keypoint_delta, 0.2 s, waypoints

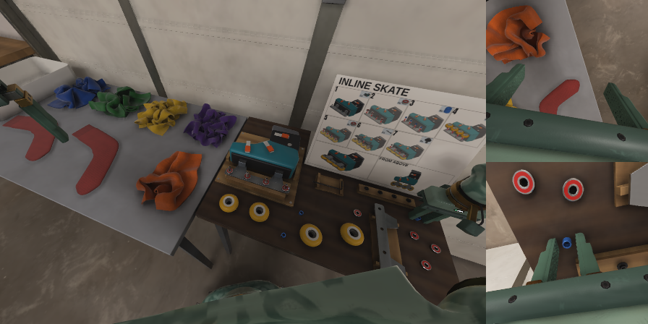R 523 501 177, 0 100 0, -94 0 35, 25. L -366 207 182, 0 100 0, -81 0 -59, 110. Base. Camera 1316, 0 80 61, 100 0 0

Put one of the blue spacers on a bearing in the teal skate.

R500499499477501509523501492 L500500500 B500500500
